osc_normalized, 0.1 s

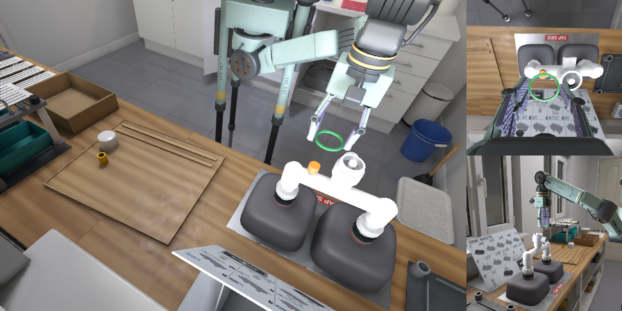R 661 267 342, 0 -1 -100, 19 98 -1, 57. Base. Camera 1087 167 659, -68 -15 -72, -29 95 7

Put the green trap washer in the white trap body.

[0.010, 0.102, -0.026, 0.000, 0.000, 0.000, 0.08, 0.000, 0.000, 0.000]
